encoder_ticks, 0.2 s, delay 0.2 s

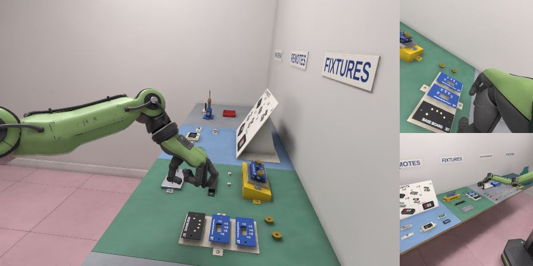R joints 32 35 64 -77 53, 568 -539 146, 0 0 -100, 40 -92 0, 30, tips 16 16 107, 16 78 107, 6 44 74, -10 40 66. Torso joints 794. Base. Camera 123 -900 475, 75 58 -31, 62 -79 4
2411,2443,2782,1169,2649,30,16,16,107,16,78,107,6,44,74,-10,40,66,794,0,0,2048

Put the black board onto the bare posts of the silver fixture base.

2412,2444,2786,1164,2648,30,16,15,107,16,78,107,6,44,74,-10,40,66,748,0,0,2048
